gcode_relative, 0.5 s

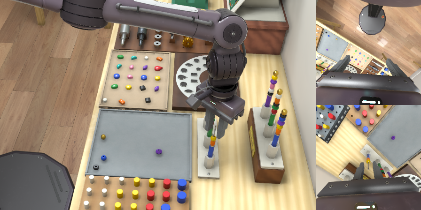R 537 -577 145, 1 0 -100, -33 94 0, 25. L 305 -52 413, 0 0 -100, 0 100 0, 110. Base. Camera 85 -1170 922, 32 65 -69, 90 -43 2

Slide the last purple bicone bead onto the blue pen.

T1 G91 G1 X-38.8 Y35.9 Z-7.1
T2 G91 G1 X-0.4 Y-0.2 Z0.1
